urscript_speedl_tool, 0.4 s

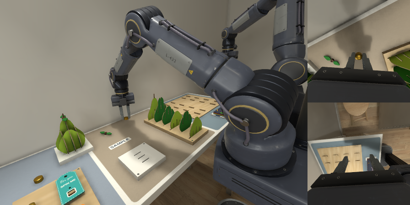R 471 137 936, 0 100 0, 67 0 -74, 67. L -172 295 669, 0 100 0, 98 0 22, 22. Base. Camera 343, -3 32 95, 100 8 0

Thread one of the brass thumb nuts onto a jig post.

speedl(in_tool([0.000, 0.000, 0.000, 0.00, 0.00, 0.00]), a=5) # right
rq_move(100) # right
speedl(in_tool([-0.001, 0.017, -0.256, 0.00, -0.01, -0.02]), a=5) # left
rq_move(230) # left
set_base([0.000, 0.000, 0.000])
